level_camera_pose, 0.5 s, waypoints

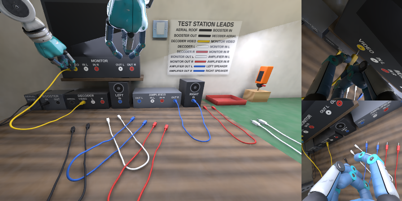R -70 -23 308, -26 76 60, 30 65 -70, 0, tips 0 17 97, 15 0 123, 0 -16 71, -15 0 123. L -362 19 465, -3 78 63, -2 -63 78, 0, tips 0 -17 97, 10 0 122, 0 16 71, -10 0 122. Base. Head 0 20. Camera 1060, 0 35 94, 100 0 0
R482494327474576560530565430000t500500500i500500500m500500500r500500500 L410505366497578563498437578000t500500500i500500500m500500500r500500500 B500500500 E500500

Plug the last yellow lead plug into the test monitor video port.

Rt500507488m500499508 L410505369497578562498438578000t500493488i482500490m500501509r518500490
